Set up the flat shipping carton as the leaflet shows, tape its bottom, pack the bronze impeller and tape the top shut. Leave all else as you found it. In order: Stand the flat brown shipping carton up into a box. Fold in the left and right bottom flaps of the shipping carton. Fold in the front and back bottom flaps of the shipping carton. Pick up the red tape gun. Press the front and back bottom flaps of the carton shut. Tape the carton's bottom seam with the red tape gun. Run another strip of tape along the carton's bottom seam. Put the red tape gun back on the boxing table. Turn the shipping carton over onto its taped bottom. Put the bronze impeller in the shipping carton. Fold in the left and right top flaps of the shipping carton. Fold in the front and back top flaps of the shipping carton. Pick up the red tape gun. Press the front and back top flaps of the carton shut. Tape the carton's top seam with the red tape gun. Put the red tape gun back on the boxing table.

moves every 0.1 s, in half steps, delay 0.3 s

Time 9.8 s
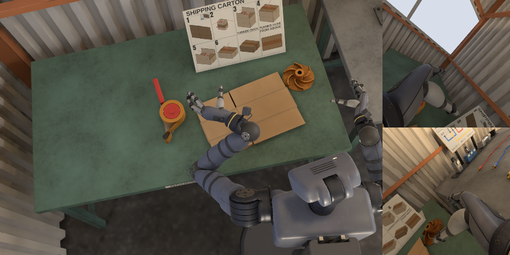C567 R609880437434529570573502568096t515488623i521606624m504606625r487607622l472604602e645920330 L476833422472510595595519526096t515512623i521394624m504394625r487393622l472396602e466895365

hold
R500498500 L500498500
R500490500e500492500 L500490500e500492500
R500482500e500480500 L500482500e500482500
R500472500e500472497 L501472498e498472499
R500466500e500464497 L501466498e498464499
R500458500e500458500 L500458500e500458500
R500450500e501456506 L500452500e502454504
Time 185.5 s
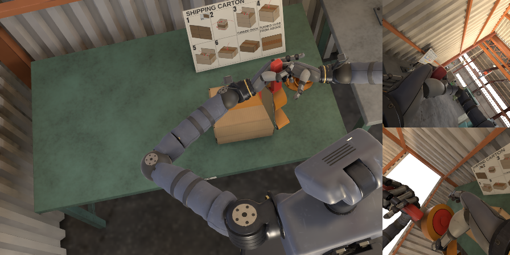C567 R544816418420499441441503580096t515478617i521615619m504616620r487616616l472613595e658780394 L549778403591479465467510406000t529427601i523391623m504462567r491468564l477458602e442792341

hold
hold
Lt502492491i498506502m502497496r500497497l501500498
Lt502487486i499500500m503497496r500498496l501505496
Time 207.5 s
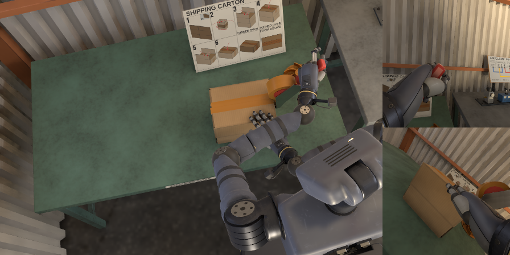C567 R529885393476588542457452577029t555604575i527643596m505654602r482646596l460623585e627835376 L584832442561545565533560427000t533421592i515398616m506461567r491468566l475471574e493827354

R504466498r500501499l500501499e501486514 L509436502501500486500m500499493l500500497e498474522
R507466501497498497500i499498502m500504496l500501499 L494424498501500486500m500500492e487478515
R514470501498496499500i500507494m500505494l500501498 L477418494500500484500t499494494l500500498e477482509
R527480502498492499500i500509492m500506494l500502498 L459414493501500483500m499499492e463484504
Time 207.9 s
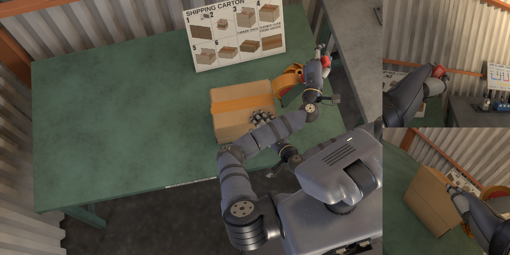C567 R529881393478589540457455578022t555604575i527635605m505647608r483644598l460622586e627834378 L588826443565538566540557428000t532421592i515398616m506461567r490468564l475471573e496826356

R537488499500490500500i501508492m500503496 L447412492502500481500e456484500
R544494500500488500500i501505494 L438414490502500478500e450486498
R546496501498488499500m500502498l499502498 L431418490502500478500e448488494
R544496503498486499500i500502498m500503497 L422428488502500478500e443490487
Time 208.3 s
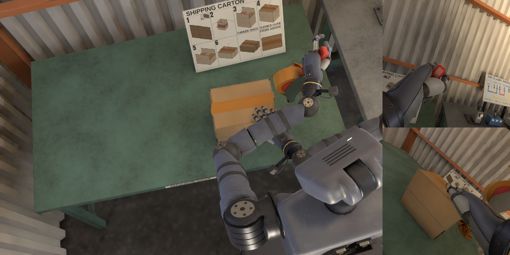C567 R532875393478590538454456577026t555604575i526638603m505652604r483645597l461622587e632830380 L584809442570527566548551429000t533421592i515398616m506461566r490468564l474471570e492823357

R544496503500486500500 L415436487504500480500
R546496501500488500500m500502497 L408444486504500480500
R546496501498488499500 L405448486502500481500
R546496501497486500500m500499500 L406450485501502480500
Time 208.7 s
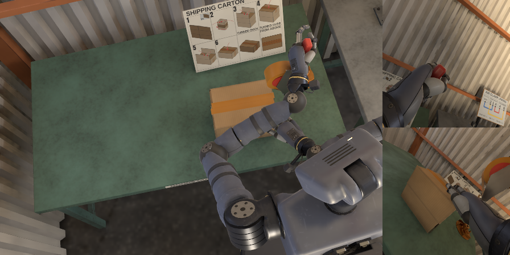C567 R542874393475590535446457573029t555604575i527643597m505653603r483645597l460623585e644824381 L570791441573513567556543430000t533421592i515398616m505461566r490468564l474471570e481821356

R547492505497486503500e558454493 L412452484501504480500
R550484515492488506500 L433464481500508482500
R551474526485490511500 L457474477498514483500
R553462536479492519500 L483486476496520486500e459484477
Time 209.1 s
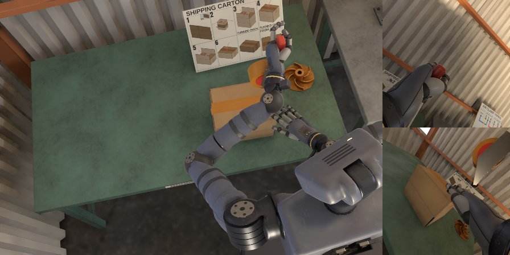C567 R551873394472591532440457567030t555604575i527644597m505654601r483645597l460623585e656817380 L550779438575499566562535430000t533421592i515398616m505461566r490468564l474471570e469822349

R555454543474492522500 L502494473493526486500e467484480
R556450549471492526500 L510500472492528488500e477494481
R554450547471494526500 L511502470492530488500e484504479
R554452547471494526500 L511502470492530488500e484502482
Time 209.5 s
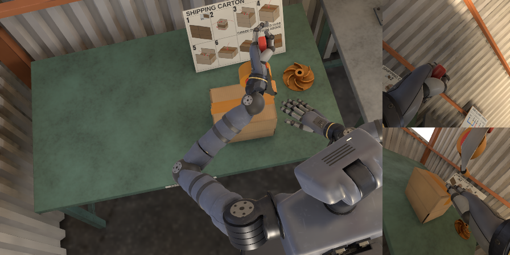C567 R562868398462590521438458566029t555604575i527644597m505653602r483645597l460623585e671804376 L539773434580489559559525424000t532421592i515398616m505461566r490468564l474471570e460820342

R554452547470492524500 L509500471493530486500e480494483
R553454543470492524500 L510502472495530488500e476486485
R546452538471492526500 L510500472493528489500
R528452526471492526500 L512502473493528489500
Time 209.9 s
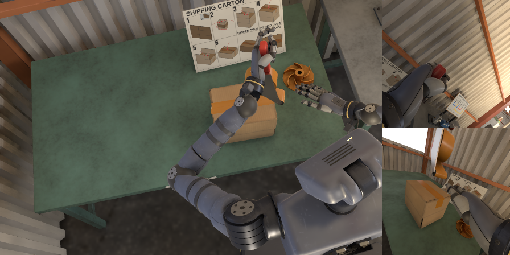C567 R573857408445583501442461572029t555604575i527644597m505653602r483645597l460623585e682792367 L542773427590483541544515411000t532421592i515398616m505461566r490468564l474471570e457821338

R506450515472492524500 L512502473492528488500
R484452500472492524500 L509500476493526489500
R471454491471494526500 L508500475495524491500
R467454486471494526500 L509502476493524489500
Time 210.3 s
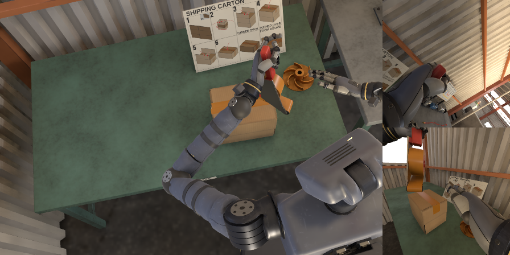C567 R582846415431570480444467576029t555604575i527644597m505653602r483645597l460623585e686792361 L544774420594475522525508403000t532421592i515398616m505461566r490468564l474471570e452819335

R467454486471492526500 L512502476493524489500
R467454486471492526500 L512500476495524491500
R467456486472492524500 L510500475495524491500
R467456486472492524500 L509500476495524488500
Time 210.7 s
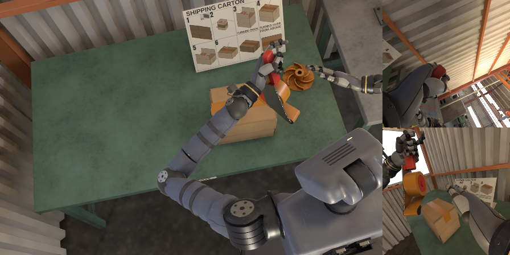C567 R577835413421550464446473580029t555604575i527644597m505653602r483645597l460623585e684793363 L546774415594467506507501400000t532421592i515398616m505461566r490468563l474471570e449815335

R466454485471494526500 L511500478495524488500e492480509
R469456485472494524500 L512502476495524491500e491478511
R470460486475494521500 L511500478495522491500e491476511
R478470489482496516500 L508500484495516493500e495480509
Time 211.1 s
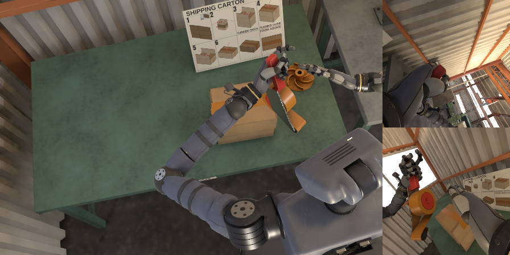C567 R570825410417526451446479581029t555604575i527644597m505653602r483645597l460623585e681797366 L548774409591459491490498401000t532421593i515398616m505461566r490468563l474471570e447812335

R485480493488496511500 L506498489497510497500e496482507
R494492495493498505500 Le496488505
L501498496500502500500
hold
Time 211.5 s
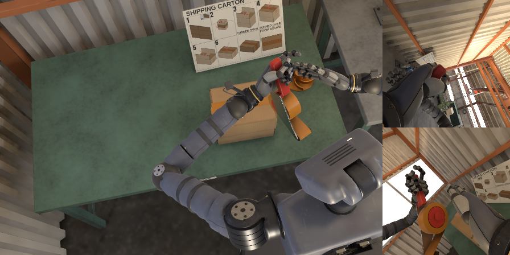C567 R564816407417504445445485582029t555604575i527644597m505653602r483645597l460623585e678801368 L550774405585451479474496403000t532421593i515398616m505461566r490468563l474471570e446809337

L501498498
hold
hold
hold
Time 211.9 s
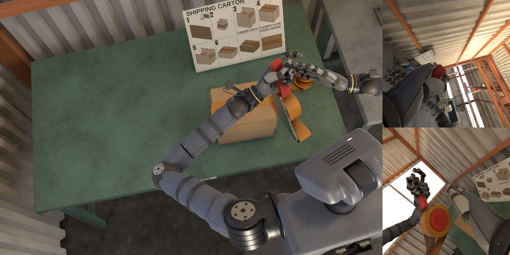C567 R563814407417500444445486582029t555604575i527644597m505653602r483645597l460623585e678802368 L550774404584451478472496404000t532421593i515398616m505461566r490468563l474471570e446808337

L501498496
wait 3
Rt504498501i500499501m500500501
Rt524479509i498496504m500497503r500499501
Rt529447525i496491507m499490506r501496503l502502498
Rt509414538i495489508m499484506r503492505l505502499 L501498498
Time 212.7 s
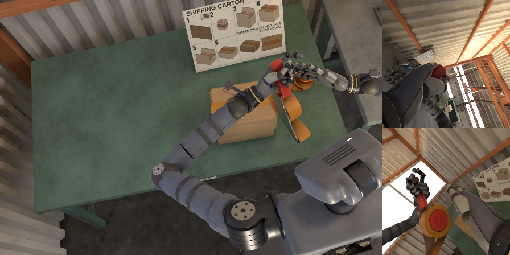C567 R563815407417500444445486582030t556604575i527644597m505653601r483645597l460623585e678802368 L550774403584451478472496404000t532421593i515398616m505461566r490468563l474471570e446808337

Rt466398532i496491506m499485502r504492504l508501499
Rt435410510i498495503m500488500r503491503l507501499
Rt446443494
Rt468472488m500497500r501496501l502500500
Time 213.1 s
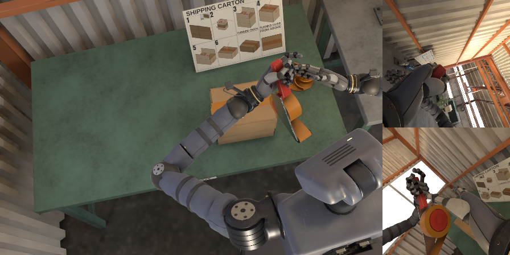C567 R563815407417500444445486582082t581539607i522633605m504640609r485639602l463624584e678802368 L550774403584451478472496404000t532421593i515398616m505461566r490468563l474471570e446808337

Rt492489493
Rt495497496
Rt497499498
R491500495500500503500t497505504i500495505m500495505r500495505l501497504
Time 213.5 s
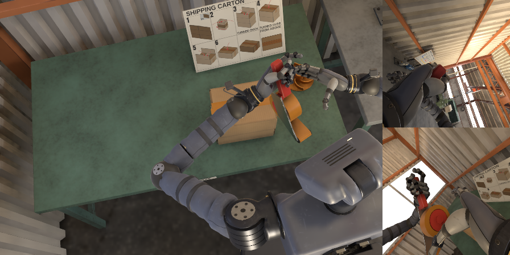C567 R563815407417500444445486582096t519465610i521630607m504631608r487631604l468625584e678802368 L550774403584451478472496404000t532421593i515398616m505461566r490468563l474471570e446808337

R477500487499498504500
R459502477498498506500i500494505m500494505l501497504
R443502469496498507500t500503502i500493505m500494504r500495504l502496505
R440502463498498506500t500503502i500493505m500494504r500494504l501495505
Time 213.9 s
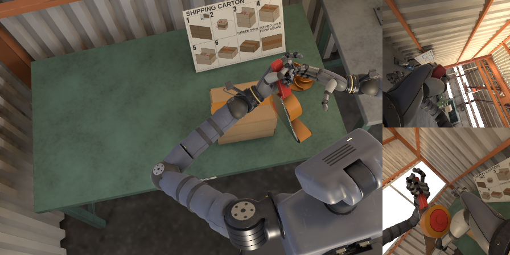C567 R562815406417499444445486582096t515466609i521628609m504628611r488628607l470624585e677802368 L550774403584451478472496404000t532421593i515398616m505461566r490468563l474471570e446808337

R445500463t500503502m500494504r500495504l501495505
R459496468t500503502i500495504m500495504r500495504l501496504
R471496476500500500500t500503502i500495504m500495504r500496503l501496504
R481498485t500503502i500494504m500495504r500495504l500496504
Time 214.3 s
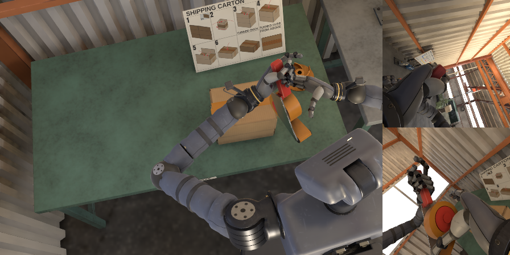C567 R550815400418495443444485581096t515470612i521620616m504621616r488622612l471618591e672809371 L550774403584451478472496404000t532421593i515398616m505461566r490468563l474471570e446808337

Rt500504502i500493504m500494503r500494503l500495504
Rt500504503i500492504m500494503r500494503l500495504
Rt500505503i500496502m500494503r500494503l500496503
Ri500499500m500495503l500496503
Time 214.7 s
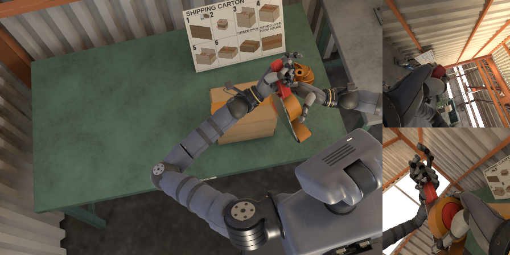C567 R544814396418495443444485581096t515474615i521613620m504615621r488616616l472613596e668813372 L550774403584451478472496404000t532421593i515398616m505461566r490468563l474471570e446808337

Rt500499499m500495502r500497502l500493505
Rm500495501r500496502
Rm500495500r500496502
Rt500501500m500499500r500495501
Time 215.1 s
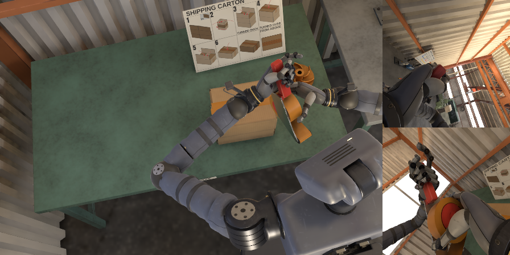C567 R544814396418495443444485581096t515479618i521610622m504608625r488610620l472607600e668813372 L550774403584451478472495404000t532421593i515398616m505461566r490468563l474471570e446808337

Rt500514505i500493502m500496501
Rt500528508i500486504m500492501
Rt501534507i499481504m500487501
Ri499482504m500484501r500493502
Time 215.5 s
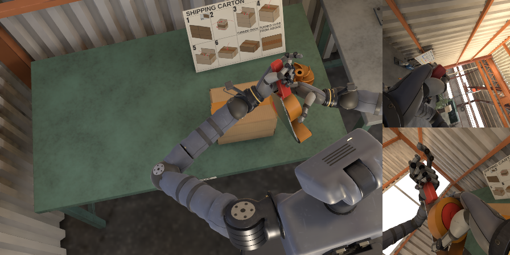C567 R544814396418495443444485581096t515477617i521610622m504605625r488604622l472602603e668813372 L550774403584451478472495404000t532421593i515398616m505461566r490468563l474471570e446808337

Rr500492502
Rt501524503i499484504
hold
hold
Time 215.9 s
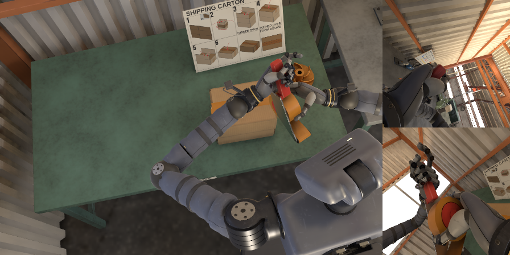C567 R544815396418495442444484581096t515490622i521606622m504606625r488604622l472602603e668813372 L550774404584451477472495404000t532421592i515398616m505461566r490468563l474471570e446807337

L501500498t499497497m500499499r500499498
Lt500499500m500500499r500500499
Rt500523502m500483501 L503500497t500501501i500498499m500499500r500499501l500499501
Lt500502501m500499500r499498501l499499502
Lt500502500m500498500
Rt500521502i498482504r501492502l501499501 Lt499519514i501492498m500495518r499495518l503490518
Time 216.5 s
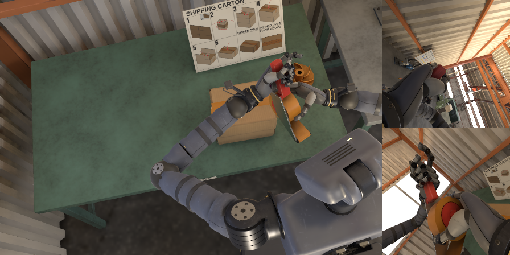C567 R544815396418495442444484581096t515490622i522607622m504607625r487604622l472602603e668813372 L550774404584451477472495404000t533423594i515398616m505461568r490468564l474471570e446807337

Lt495554530i503484496m500465549r498463550l506465538
Lt485590523i504481495m499431550r497424551l502433529
Rt500521502m499481502l501495503 Lt485577509i504485495m499432529r497429530l497431507
Lt489551492i503491496m499450498r499446497l495445481
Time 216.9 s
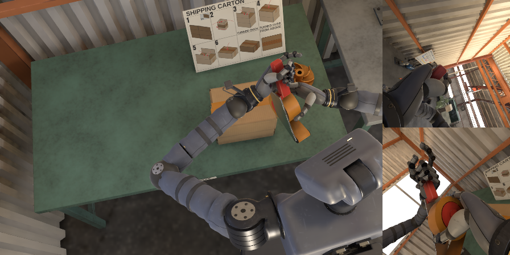C567 R544815396418495442444483581096t515490623i522608622m505608625r488605621l472603603e668813372 L550774404584451477472495404000t533434603i515392614m505459579r490466576l476466582e446807337

Rt499521502i498480505 Lt499530484i502495498m499471486r501469484l496471481
Lt497519487i501497498m500482489r501480488l498485487
Rt499520502 Lt497512490m500489493r500487492l498490490
Li500499499m500495497r500495496
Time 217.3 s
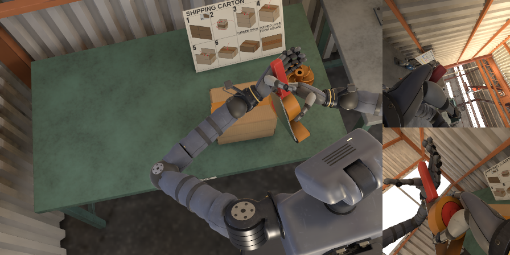C567 R544815396418495442444483581096t516488623i521608621m504608625r488606621l472602604e668813372 L550774404584452477472496404096t518520619i520373608m504386618r487387616l473389597e446807337

Lt499502497r500497498
Lt499501497l500499499
Lt500501498
Lt500500499
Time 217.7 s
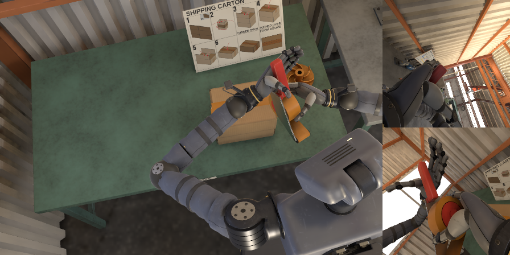C567 R544815396418495442444483581096t516488623i521609621m504608625r488606621l472602604e668813372 L550774404584452477472496404096t515536608i521371607m504371608r487370605l469375584e446807337

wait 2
L500502500
L493506505
R500498503 L481514510
R505498504t496520502i499478505m500480501r502490502l502496502 L469520513
R515498510 L452528505
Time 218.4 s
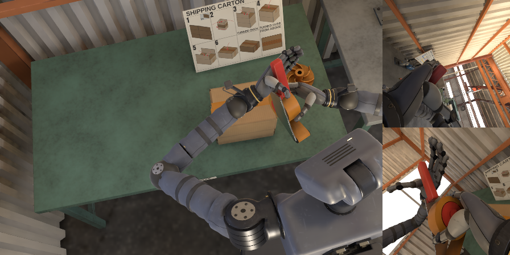C567 R544815396418495442444483581096t516488623i521609621m504608625r487606622l471602604e668813372 L550775404584451477472496404096t515536606i521371607m504370608r487369604l469375583e446807337

R524498518 L440530494
R534500525497504497500t493521502i499479506 L437528479
R537502531495510493500 L443524469
R536506532493516486500 L454518467
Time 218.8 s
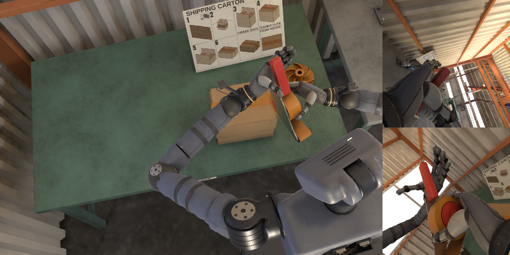C567 R546815397418495443444485581096t518488623i520609621m503608625r487605622l471601604e669812372 L543779406584451478472495404096t515536606i521371607m504370608r487369604l469375583e443806335

R530508530491520482500t493521502i500475506r503491502l503497501 L466512472501500498500
R526508529490524481500 L475506477
R521510531490528481500 L481504479
R520508529489528478500t492521502i499477506 L482504480
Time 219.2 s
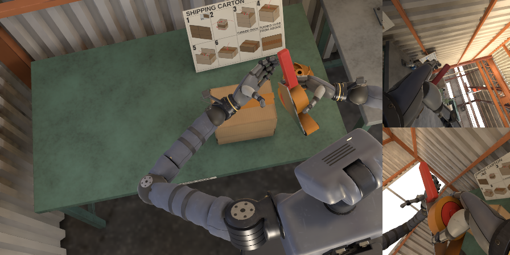C567 R553816404414498449449490586096t518488623i520611621m503608625r487605622l471601604e674807369 L531784401584451478472495404096t515536606i521371607m504370608r487369604l469375583e437804325

R518508528489528478500 L481504479
R520508529489528478500 L481502479
R520508529488528480500t491521502i499475506r502492502l504497501 L481504479
R519508531488528480500 L482504480
